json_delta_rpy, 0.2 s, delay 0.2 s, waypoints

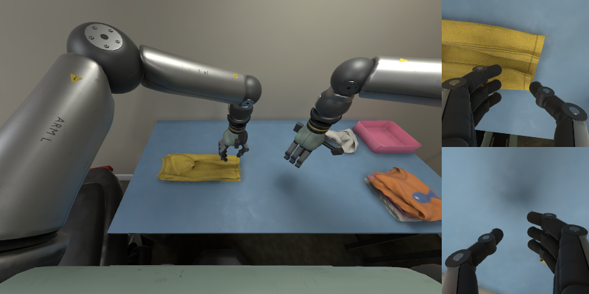R 476 -294 152, 0 1 -100, -64 76 1, 34, tips 0 -27 145, 23 25 147, 0 25 146, -23 25 147. L 523 -49 108, 0 6 -100, 4 -100 -6, 39, tips 0 29 145, 23 -27 147, 0 -28 147, -23 -27 147. Base. Head 0 49. Camera 133 -2 601, 66 0 -75, 0 -100 0

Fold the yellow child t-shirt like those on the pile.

{"right": {"position": {"x": 0.0, "y": 0.5, "z": 0.1}, "thumb": {"thumb_x": 0.0, "thumb_y": 0.2, "thumb_z": -0.1}, "index": {"index_x": 0.0, "index_y": 0.1, "index_z": -0.1}, "middle": {"middle_x": 0.0, "middle_y": 0.1, "middle_z": -0.1}, "ring": {"ring_x": 0.0, "ring_y": 0.1, "ring_z": -0.1}}, "left": {"position": {"x": 1.2, "y": -5.5, "z": -1.2}, "rotation": {"roll": -0.1, "pitch": -0.4, "yaw": -2.0}, "thumb": {"thumb_x": 0.0, "thumb_y": 0.2, "thumb_z": 0.0}, "index": {"index_x": 0.0, "index_y": 0.6, "index_z": -0.1}, "middle": {"middle_x": 0.0, "middle_y": 0.6, "middle_z": 0.0}, "ring": {"ring_x": 0.0, "ring_y": -0.2, "ring_z": 0.0}}, "base": {"forward": 0.2, "left": 0.6, "turn_left": 0.0}, "head": {"pan": 0.2, "tilt": 0.1}}
